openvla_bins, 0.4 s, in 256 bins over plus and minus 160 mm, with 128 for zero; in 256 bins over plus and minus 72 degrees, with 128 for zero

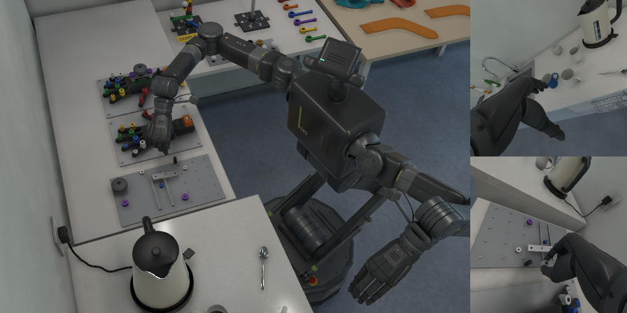R -239 -23 1691, -4 66 75, -13 74 -66, 2, tips 15 33 124, 16 56 126, 7 44 64, -10 41 57, -22 41 51. L 319 282 1132, -4 62 79, 83 -42 37, 96, tips 15 12 123, 21 -106 124, 4 -106 125, -13 -107 122, -28 -104 102. Base. Camera 2250, 4 -62 -78

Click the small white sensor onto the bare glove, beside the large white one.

65 116 136 128 127 127 0 128 128 128 128 128 128 128 129 127 128 130 127 128 128 128 128 128 128 128 128 128 255 128 128 128 128 128 128 128 128 128 128 128 128 128 128 128 128 128 128
